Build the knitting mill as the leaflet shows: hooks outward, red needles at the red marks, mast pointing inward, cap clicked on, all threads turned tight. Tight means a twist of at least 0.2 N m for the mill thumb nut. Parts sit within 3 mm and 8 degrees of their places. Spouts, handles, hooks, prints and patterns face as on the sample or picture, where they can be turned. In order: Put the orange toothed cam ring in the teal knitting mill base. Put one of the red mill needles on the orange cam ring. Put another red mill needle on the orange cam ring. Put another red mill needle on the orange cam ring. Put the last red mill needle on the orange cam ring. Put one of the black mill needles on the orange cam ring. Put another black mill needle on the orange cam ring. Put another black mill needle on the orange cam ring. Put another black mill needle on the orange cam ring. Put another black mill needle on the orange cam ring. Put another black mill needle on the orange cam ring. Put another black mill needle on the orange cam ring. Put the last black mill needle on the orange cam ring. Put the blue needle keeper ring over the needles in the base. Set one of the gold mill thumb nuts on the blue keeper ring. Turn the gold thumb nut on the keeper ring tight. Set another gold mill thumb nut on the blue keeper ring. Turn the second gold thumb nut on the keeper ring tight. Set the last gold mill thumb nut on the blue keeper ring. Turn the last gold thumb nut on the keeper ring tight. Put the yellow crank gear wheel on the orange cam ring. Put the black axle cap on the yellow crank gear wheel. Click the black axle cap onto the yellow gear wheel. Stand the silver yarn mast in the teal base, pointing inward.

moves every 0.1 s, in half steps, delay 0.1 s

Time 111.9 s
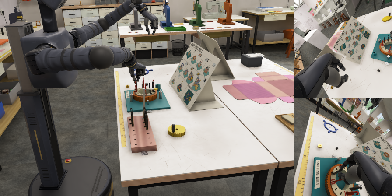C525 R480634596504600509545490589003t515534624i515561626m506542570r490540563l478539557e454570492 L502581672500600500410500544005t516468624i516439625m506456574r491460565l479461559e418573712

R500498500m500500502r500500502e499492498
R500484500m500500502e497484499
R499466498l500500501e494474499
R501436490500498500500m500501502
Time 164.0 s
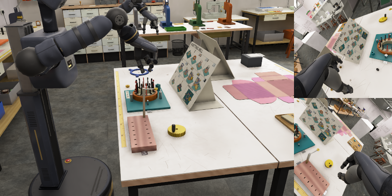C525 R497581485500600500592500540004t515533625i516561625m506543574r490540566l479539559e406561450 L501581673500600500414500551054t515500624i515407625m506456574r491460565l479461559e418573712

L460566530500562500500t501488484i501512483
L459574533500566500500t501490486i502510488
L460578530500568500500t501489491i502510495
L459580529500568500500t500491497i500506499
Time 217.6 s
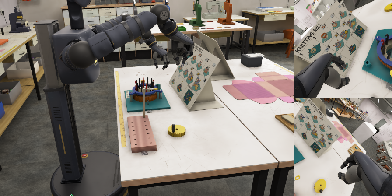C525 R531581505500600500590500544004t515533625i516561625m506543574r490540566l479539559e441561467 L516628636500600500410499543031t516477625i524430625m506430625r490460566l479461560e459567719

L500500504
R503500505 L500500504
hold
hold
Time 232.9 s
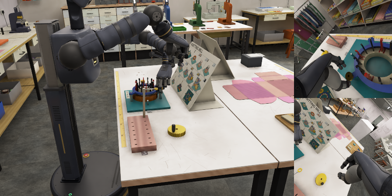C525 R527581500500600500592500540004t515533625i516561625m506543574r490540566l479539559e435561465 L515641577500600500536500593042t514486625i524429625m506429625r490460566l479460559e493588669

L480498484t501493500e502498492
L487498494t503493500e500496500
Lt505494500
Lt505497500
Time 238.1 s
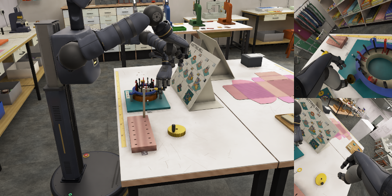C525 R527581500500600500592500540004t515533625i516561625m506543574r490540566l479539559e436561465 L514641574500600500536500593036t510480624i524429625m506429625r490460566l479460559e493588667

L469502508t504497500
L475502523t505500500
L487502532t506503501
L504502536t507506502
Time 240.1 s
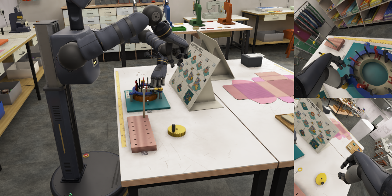C525 R527581500500600500592500540004t515533625i516561625m506543574r490540566l479539559e435561465 L508641578500600500537500593025t518469623i524429625m506429625r490460566l479460559e492587673

L532502513500490500500t495504501i500501500m500502500
L524502518500476500500t492494499i499503500m500504499r500500499l500500499
L515500519500458500500t493483497i499507499m500507498r500500497l500500497e488478541
L506500510500440500500t498477494i499510498m500509497e489462538
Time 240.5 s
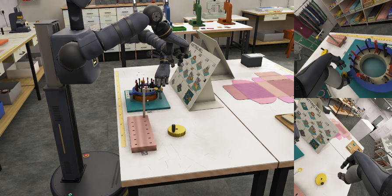C525 R527581500500600500592500540004t515533625i516561625m506543574r490540566l479539559e436561465 L513641582500600501528500596031t520477624i524430625m506431625r490460566l479460559e491587676

L501498502499430498500t497504501i501498501m500498501r500500502l500500501e489450531
L499498498499430498500t497509501m500495502r500500502l500500502
L499498498500432500500t499509501i500496501m500494502r500500502e496460505
L499500498500438500500t500501500i500506499m500504500l500500501e499492503
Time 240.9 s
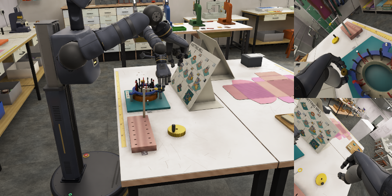C525 R527581500500600500592500540004t515533625i516561625m506543574r490540566l479539559e436561465 L514641583500600500481500598026t514473624i524432626m506432625r490460565l479461558e489577682

L498502501500450500500i500507500
L499502503500466500500t501498500i500506500m500506500
L502498499500488500500i500505500m500501500
L502498499500502500500t501494499i499503499m500502499
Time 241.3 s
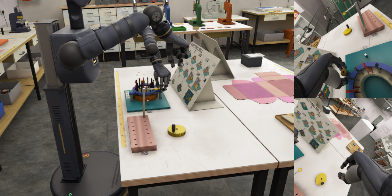C525 R527581500500600500592500540004t515533625i516561625m506543574r490540566l479539559e435560465 L513641583500600500446500584024t515475624i524436626m506435626r490460566l478461559e489576682

Lt501486496i499506497m500506497r500499498l501500498
Lt502478493i498509496m499510496r500500497
Lt501484495i498508497m499508497r500500497l501500497
Lt501484496i498509498m499508497r500500497
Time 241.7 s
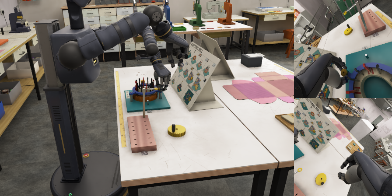C525 R527581500500600500592500540004t515533625i516561625m506543574r490540566l479539559e435560465 L513642583500600500447500585017t515470623i524439625m506437625r490460564l479460558e489576682

L500498500500506500500t501481494i498511496m500510496r500500497l500500498
L501498502500528500500t502478493i498512496m500511496r500500497l500500498
L501498502500548500500t501483495i499510497m500509497r500500497l500500498
L501498502500562500500l500499498
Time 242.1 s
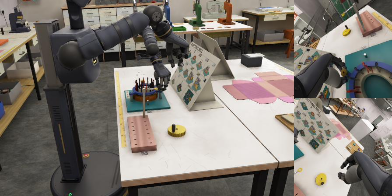C525 R527581500500600500592500540004t515533625i516561625m506543574r490540566l479539559e435560465 L513641583500600500455500589016t516470624i523439625m506438625r490460560l479460555e489576682

L501500502500568500500t499480493i498511496m500509496r500499497l500499498
L500500500500572500500t499477492i497513495m500511495l500499498
L500500500498576501500l500499498
L501500502498576501500t498477492r499499499
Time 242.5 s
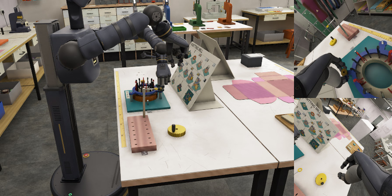C525 R527581500500600500592500540004t515533625i516561625m506543574r490540566l479539559e435560465 L513641583501600501502499600016t518470624i523438625m506438625r490459557l479459552e490582681

L500500500498574501500t496478491l500499499e514522448
L500498500500572500500
L500498500500560500500t494478492i499515495r500498499
L500498500501534502500
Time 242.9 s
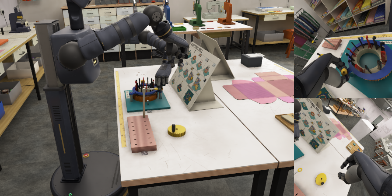C525 R527581500500600500592500540004t515533625i516561625m506543574r490540566l479539559e435561465 L514641583500600500554500584015t520469623i523437625m506439625r490458556l478458551e493589671

Lt491479492m500509496
L498498501500504500500
hold
Lt490478492i497514495
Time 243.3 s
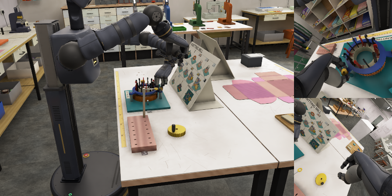C525 R527581500500600500592500540004t515533625i516561625m506543574r490540566l479539559e435561465 L514641583500600500565500576015t521469624i524438625m506439624r490457556l478458551e493590667

hold
Lt494486495i498509497m500506497
L500500500500500500500t498496499i500502499m500501499
L502500499500498500500t500501500i501499500m500499500
L501500502500498500500t500502500i501498500m500498500
L501500502500488500500t499503500i500497500m500497500
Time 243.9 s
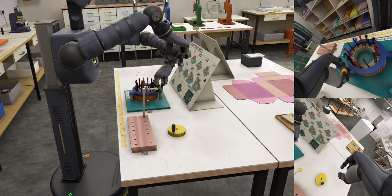C525 R527581500500600500592500540004t515533625i516561625m506543574r490540566l479539559e435561465 L514641583500600500564500577018t522471624i524436626m506438625r490457556l478458551e493590667

L500500500502458499500t499505500i500494500m500495500r500501501l500500501
L498500501502432499500t496505500m500495500r500502504l500502504e490480554
L497498502500422500500t495502501i500497500l500501503e485460562
Re497496499 L498498501500418500500i499500500r500501506l500501504e486446549
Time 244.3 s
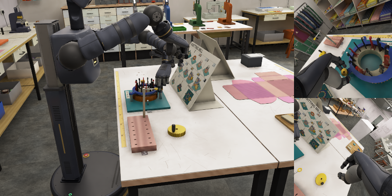C525 R527581500500600500592500540004t515533625i516561625m506543574r490540566l479539559e435561465 L514642583500600501533499594029t519476624i524430626m506432625r490458558l478459553e492588674

L500500500500420500500t498500500m500499501l500500503
L499500498498428501500t499500500r500500504l501502505e490438518
L499498498498434501500r500500502e493444504
L497500499500436500500t499495500i500506500m500505500r500501503e498482501
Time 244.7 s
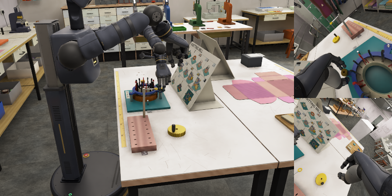C525 R527581500500600500592500540004t515533625i516561625m506543574r490540566l479539559e435560465 L514641583500600501478499597030t516476625i524431626m506431626r490459564l478461558e490575681

L497498499499446498500t499494500
L503498501497460499500t499494500i500506500m500506500
L503500501t500495500i500506500m500506500
L500502500500504500500t500494498i500504499m500503499
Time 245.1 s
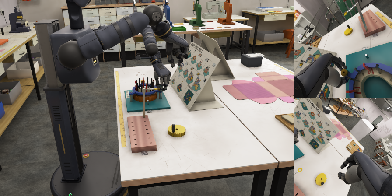C525 R527581500500600500592500540004t515533625i516561625m506543574r490540566l479539559e435560465 L513641583500600500446500584020t515471625i524437626m506436626r490460566l479461559e489573681

L500502500503530501500t502483494i499507497m500506496r500500498l500499498
L500502500501548502500t502476491i498510496m500509495r500500497l501500497
L500500500500560500500t501482494i498508497m500508497r500500497l501499497
L500498500499566498500r500500497l501499497
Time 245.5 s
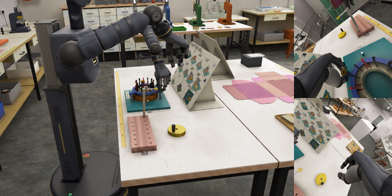C525 R527581500500600500592500540004t515533625i516561625m506543574r490540566l479539559e435560465 L513642583500600501468499595016t518469624i524438625m506437625r490460564l479461557e489573681

L502498499500570500500t498481493i498510496m500508496r500500497
L502498499500574500500t496478492i499512496m500509496r500500497l500500498
L500498500498576501500t494476491i499514495m500509496r500500497l500500498
L500498500497576499500t491477491l500500498e514532451
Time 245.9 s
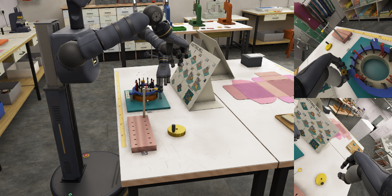C525 R527581500500600500592500540004t515533625i516561625m506543574r490540566l479539559e435560465 L513641583500600501520499598014t524468624i524438625m506439624r490460560l479460554e491583679

L502498499499572498500t489478491i498512496r500499497l500499498
L502498499500564500500t487478491
L502498499500540500500t485479491l500499499
Lt493479492i498509497m500510496r500499499l500499499
